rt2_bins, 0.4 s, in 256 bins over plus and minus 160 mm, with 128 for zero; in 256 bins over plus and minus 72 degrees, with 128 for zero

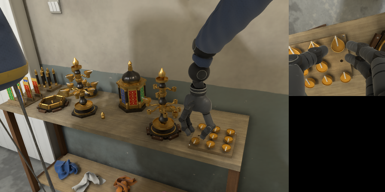R 653 -395 73, 0 -1 -100, 0 100 -1, 37, tips 0 -30 177, 15 28 178, -15 29 178. Camera -69 -799 643, 65 62 -44, 67 -74 -6

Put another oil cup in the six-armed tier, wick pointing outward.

0 128 128 105 128 128 128 194 128 128 128 128 128 128 128 128 128
